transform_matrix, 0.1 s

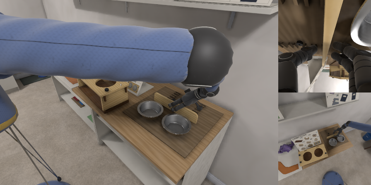R 819 -531 75, 12 66 -74, -98 18 0, 36, tips 0 -30 177, 15 29 178, -15 28 178. Base. Camera 55 -794 685, 68 48 -56, 58 -82 0
matrix: -0.137 -0.983 0.123 0.819 -0.731 0.184 0.657 -0.531 -0.669 0.000 -0.743 0.075; gripper: 0.036; thumb: 0.000 -0.030 0.177; index: 0.015 0.029 0.178; middle: -0.015 0.028 0.178
base: 0.000 0.000 0.000

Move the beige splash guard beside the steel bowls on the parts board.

matrix: -0.138 -0.982 0.127 0.819 -0.731 0.187 0.656 -0.530 -0.668 -0.002 -0.744 0.071; thumb: 0.000 -0.030 0.176; index: 0.015 0.028 0.177; middle: -0.015 0.029 0.178
base: 0.000 0.000 0.001
